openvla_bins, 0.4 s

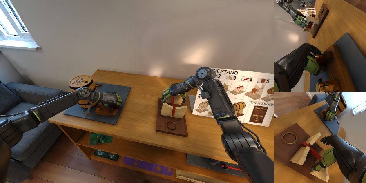R 219 55 636, 6 64 77, -99 -4 12, 96, tips 15 -12 123, 21 105 124, 4 106 125, -12 107 122, -28 103 103. L -146 86 702, 11 36 93, -99 8 9, 39, tips 16 -18 124, 21 -72 126, 4 -72 126, -12 -66 122, -27 -89 109. Base. Head 2 41. Camera 571, 0 -75 -66

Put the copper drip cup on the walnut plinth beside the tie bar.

128 128 128 128 128 128 255 128 128 128 128 128 128 128 128 128 128 128 128 128 128 128 128 126 126 128 128 128 64 128 128 128 128 128 127 128 129 127 128 129 127 128 128 128 128 128 128 128 128
